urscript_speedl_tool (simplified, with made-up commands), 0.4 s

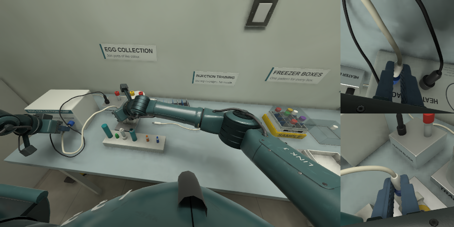R -238 384 417, -67 57 48, 60 2 80, 12. L -467 414 338, 1 83 56, -100 -1 3, 11. Base. Camera 483, 0 69 72, 100 0 0

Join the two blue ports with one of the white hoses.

right: speedl(in_tool([0.048, -0.006, -0.025, 0.00, 0.14, -0.04]), a=5)
right: rq_move(255)
left: speedl(in_tool([-0.022, -0.004, 0.005, -0.01, -0.06, 0.00]), a=5)
left: rq_move(254)
set_base([-0.001, 0.000, 0.002])
